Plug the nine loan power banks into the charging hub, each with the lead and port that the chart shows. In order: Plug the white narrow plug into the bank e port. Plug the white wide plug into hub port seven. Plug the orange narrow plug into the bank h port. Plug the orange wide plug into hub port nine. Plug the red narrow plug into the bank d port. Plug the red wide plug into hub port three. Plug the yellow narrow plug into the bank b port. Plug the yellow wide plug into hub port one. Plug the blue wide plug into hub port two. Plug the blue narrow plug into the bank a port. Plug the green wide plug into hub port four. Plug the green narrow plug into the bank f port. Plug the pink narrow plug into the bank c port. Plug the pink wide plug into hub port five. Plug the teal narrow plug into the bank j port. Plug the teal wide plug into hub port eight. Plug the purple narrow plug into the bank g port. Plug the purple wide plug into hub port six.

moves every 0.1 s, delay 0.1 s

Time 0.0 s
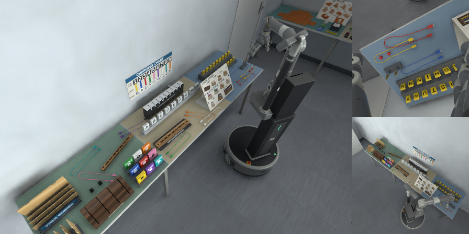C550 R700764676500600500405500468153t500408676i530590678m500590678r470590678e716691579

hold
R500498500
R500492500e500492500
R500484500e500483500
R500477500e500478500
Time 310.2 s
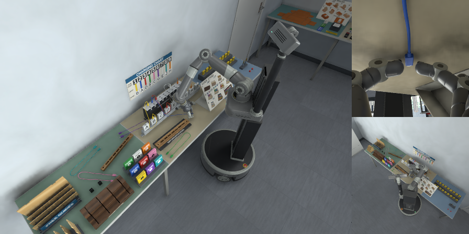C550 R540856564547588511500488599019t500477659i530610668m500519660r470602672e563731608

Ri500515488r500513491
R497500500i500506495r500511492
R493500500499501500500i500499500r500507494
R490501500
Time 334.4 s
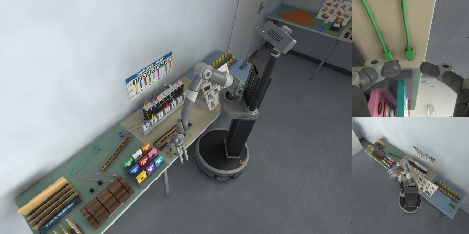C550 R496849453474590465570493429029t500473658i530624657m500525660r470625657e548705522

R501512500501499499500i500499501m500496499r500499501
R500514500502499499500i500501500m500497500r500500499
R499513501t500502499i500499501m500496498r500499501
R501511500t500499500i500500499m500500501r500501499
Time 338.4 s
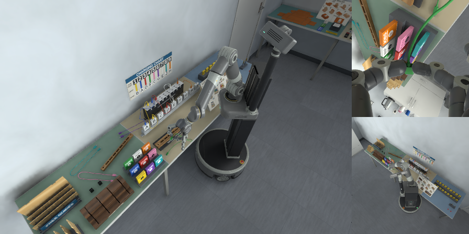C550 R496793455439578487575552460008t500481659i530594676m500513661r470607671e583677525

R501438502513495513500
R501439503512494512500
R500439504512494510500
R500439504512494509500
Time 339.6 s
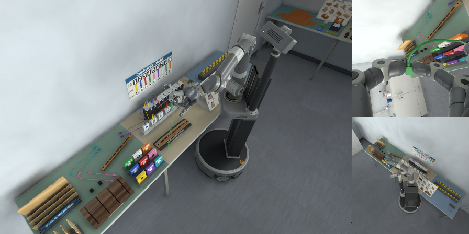C550 R497713461413550497549586517008t500481659i530594676m500513661r470606672e613666543

R500483502
hold
Rt500512493i500499500m500483490
Rt500508495i500497501m500488494r500501499
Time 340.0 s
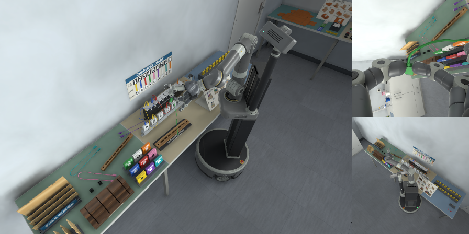C550 R497706462412548497547586521008t500481659i530594676m500512661r470606672e615666544

R500500500i500499501m500489494
Rr500502499
Ri500501500 B494500494
R500500500501500500500 B482500480
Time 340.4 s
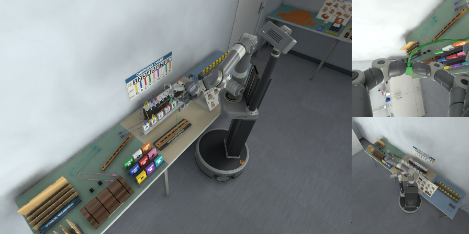C550 R497706462412548497546586521008t500481659i530593677m500513661r470603673e615666544

R502499501 B468501462
R503498502 B456502446
B448503436
R500499501 B442504431
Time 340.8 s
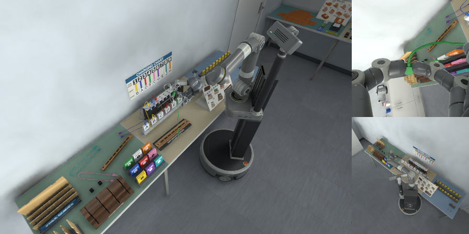C550 R502706478413548508549586516008t500481659i530593677m500513661r470606672e627666545

B441504431
B443504434
B450504442
B460503454
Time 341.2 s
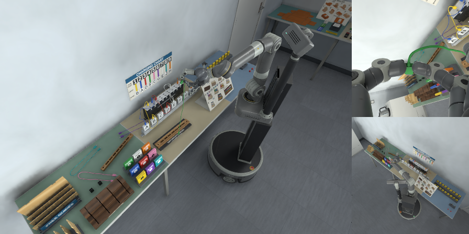C550 R516705503416548526551586506008t500481659i530594677m500513661r470606672e651666544

B473502471
R499501499 B487501487
R498501499
hold
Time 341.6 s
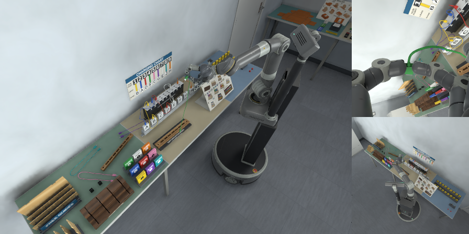C550 R522706512418548532551586502008t500481659i530594677m500513661r470606672e663666541

hold
hold
hold
hold
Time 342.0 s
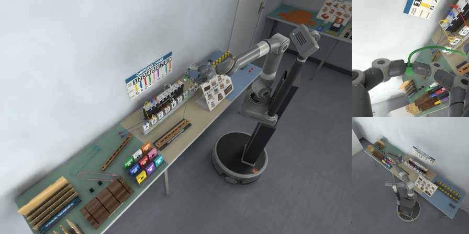C550 R522706512418548532551586502008t500481659i530594677m500513661r470606672e663666541

R500500500
hold
hold
B500500500
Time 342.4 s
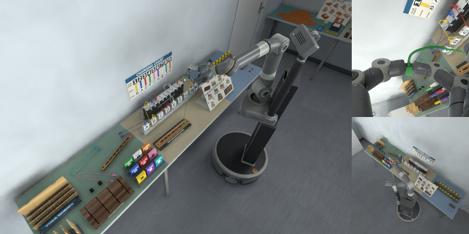C550 R522706512418548532551586502008t500481659i530594677m500513661r470606672e663666541

hold
R505500503
R515502511502501500500
R527504520505502499500
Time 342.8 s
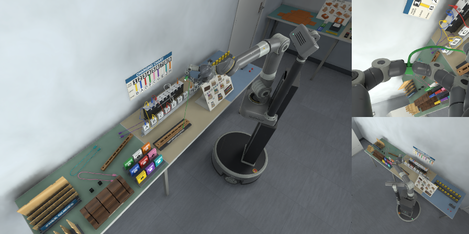C550 R523706513418548532551586502008t500481659i530594677m500513661r470606672e663666541

R537506529508504498500i500501499m500488494r500502498
R540510536511505495500t500509494m500486492
R538515542516507491500t500511493m500484490
R534520545519509488500t500512492m500482489
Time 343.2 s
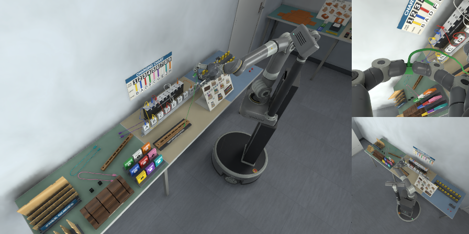C550 R539710526423546543555582511008t500482659i530594676m500513661r470603673e677666544

R528526546519510486500t500513491m500480487
R521532545517510485500t500515491m500478486
R513541542513509484500
R504549536509507484500
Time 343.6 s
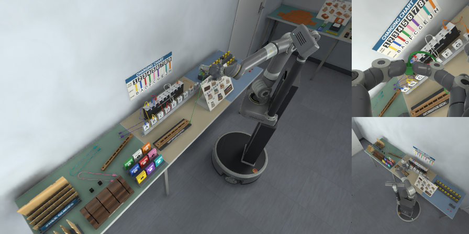C550 R551722546439546564573565523008t500482659i530594676m500513661r470602674e680666544

R496555527507503484500
R489557521506500485500
R483556518506499486500t500513491m500480487
R476553518506497487500t500514491m500478486
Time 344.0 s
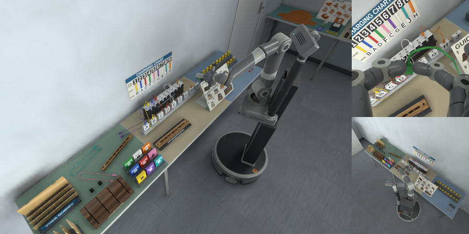C550 R549746558452551572586543527008t500482659i530594676m500513661r470602674e666666542

R469549521506495488500
R463544523507493490500
R459539525507491493500
R455534525508488495500
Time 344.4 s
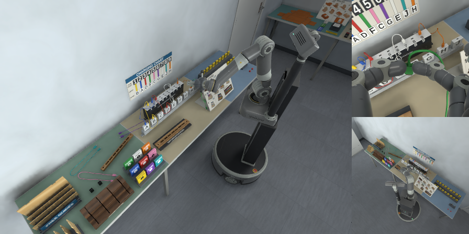C550 R534767567456551574590524537008t500482659i530595676m500513661r470602674e641670542

R454530525508487496500
R452528526508486496500
R450526525508485496500
R449524525508484496500
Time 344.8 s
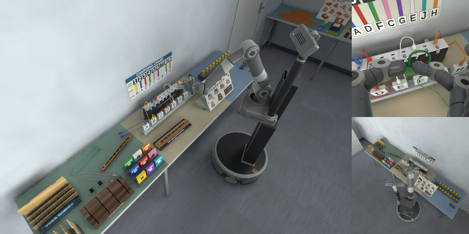C550 R513781579447546571583512555008t500482659i530595676m500513661r470602674e621679545

R449522525508483496500
R453519523503486498500
R460513518490494504500
R464508515483502506500
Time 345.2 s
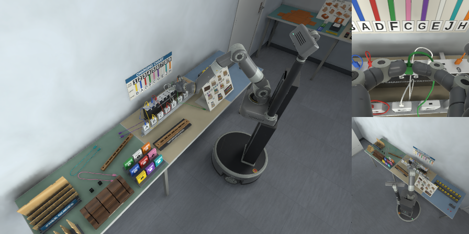C550 R492791589436545563571504570008t500482659i530595676m500513661r470601674e607689552

R464507513486508503500
R462511509496509499500
R463517504508505494500
R468524499515499493500
